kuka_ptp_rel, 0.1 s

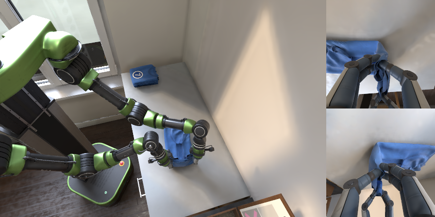R joints -38 28 85 -34 -90 -89, 607 134 922, 24 34 -91, -64 76 11, 0, tips 0 -7 142, 12 6 144, -12 5 145. L joints 4 43 62 37 -92 115, 722 198 923, -6 1 -100, 38 -92 -3, 0, tips 0 5 142, 12 -8 145, -12 -9 145. Torso joints 609. Base. Camera 689 -184 1925, -21 51 -83, 92 39 1

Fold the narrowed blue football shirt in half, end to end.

R: PTP_REL {A1 0.04, A2 0.05, A3 -0.13, A4 0.03, A5 0.06, A6 0.01}
L: PTP_REL {A1 -0.01, A2 0.10, A3 -0.24, A4 -0.01, A5 0.09, A6 -0.06}
SET_base({forward -13.8, left 23.9, turn_left 0.02})
